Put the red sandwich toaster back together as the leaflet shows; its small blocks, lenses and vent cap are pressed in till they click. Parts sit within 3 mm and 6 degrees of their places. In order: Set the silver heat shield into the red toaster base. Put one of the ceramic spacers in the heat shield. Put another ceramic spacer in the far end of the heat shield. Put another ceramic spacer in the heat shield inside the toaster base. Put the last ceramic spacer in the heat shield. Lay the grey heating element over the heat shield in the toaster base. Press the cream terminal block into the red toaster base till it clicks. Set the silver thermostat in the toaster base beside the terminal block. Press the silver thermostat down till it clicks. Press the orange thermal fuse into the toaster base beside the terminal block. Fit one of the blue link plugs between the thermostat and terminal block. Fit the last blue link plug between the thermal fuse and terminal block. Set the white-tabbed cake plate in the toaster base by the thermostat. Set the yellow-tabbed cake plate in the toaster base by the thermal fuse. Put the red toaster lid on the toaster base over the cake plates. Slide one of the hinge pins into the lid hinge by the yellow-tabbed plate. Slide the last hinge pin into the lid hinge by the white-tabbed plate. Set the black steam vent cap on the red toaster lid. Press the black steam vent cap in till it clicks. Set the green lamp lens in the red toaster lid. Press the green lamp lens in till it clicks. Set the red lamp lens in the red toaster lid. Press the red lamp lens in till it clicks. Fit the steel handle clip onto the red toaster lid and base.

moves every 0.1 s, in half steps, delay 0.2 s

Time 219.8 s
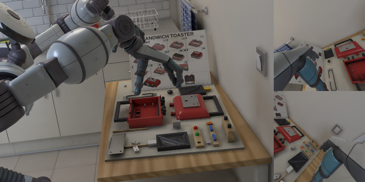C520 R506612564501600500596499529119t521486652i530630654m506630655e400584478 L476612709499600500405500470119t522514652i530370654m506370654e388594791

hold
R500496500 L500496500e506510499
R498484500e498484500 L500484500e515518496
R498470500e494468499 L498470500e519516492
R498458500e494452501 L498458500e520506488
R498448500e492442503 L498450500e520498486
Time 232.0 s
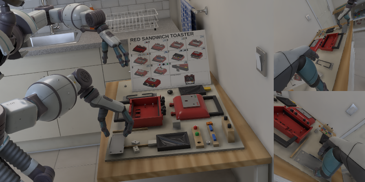C520 R460668593499600493600501498052t521522653i530594655m506595654e380603496 L453638736500600500425500566119t522514652i530370654m506370654e352581832

hold
R500500500
R500502500500502500500
R498514498
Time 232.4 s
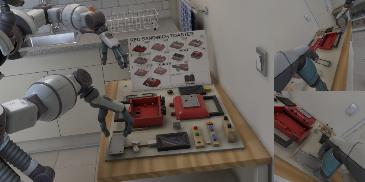C520 R460668593499600493600501498052t521522653i530594655m506595654e380603496 L452640738500600500426500567119t522514652i530370654m506370654e349579832

R498526498498502500500 L500500500500502500500
R498530498
R500526500 L500500500
R500514500
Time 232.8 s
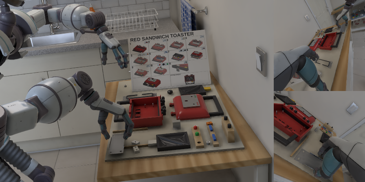C520 R460671593499600492600501497052t521522653i530594655m506595654e380605496 L452640738500600500426500568119t522514652i530370654m506370654e349579832

hold
hold
Rt500501500i500498500m500498500
Rt500505500i500494500m500495500
Rm500495500
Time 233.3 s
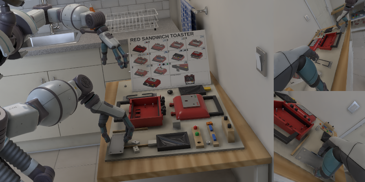C520 R460674593499600492600501497052t521522653i530595655m506595654e380606496 L452640738500600500426500568119t522514652i530370654m506370654e349579832

Rt500499500i500499500m500499500
Rt500504499i500497499m500499499
Ri500497499
Rt500506499i500495499m500498499
hold
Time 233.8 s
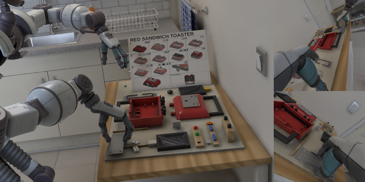C520 R460674593499600492600501497047t521524653i530591655m506592654e380606496 L452640738500600500426500568119t522514652i530370654m506370654e349579832

Rm500499500
Rt500503500i500497500m500498500
R500500498t501504500i500497500
R500498498t501505500i500496500m500497500
R500496500t500505500i500496500
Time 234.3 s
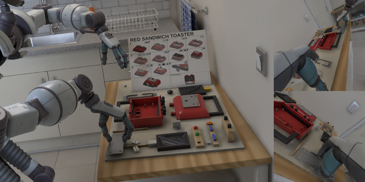C520 R460674593499600492600500497039t521529652i530588654m506590654e380606496 L452640738500600500426500568119t522514652i530370654m506370654e349579832

R500490500t500506499i500496499m500497500
R500482500t500507499i500496499
R500472500t501508498i500495499m500496499
R500464502t501509498i500495499e506482498
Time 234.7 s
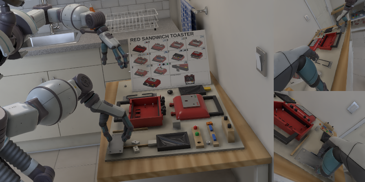C520 R460672592499600492600501497036t522530653i530585654m506589654e380606496 L452640738500600500426500568119t522514652i530370654m506370654e349579832

R505448508t501510498i500494499e516480501
R510436521t501511498
R526448550502500498500t501512497i500493498m500495498
R541470575502500494500
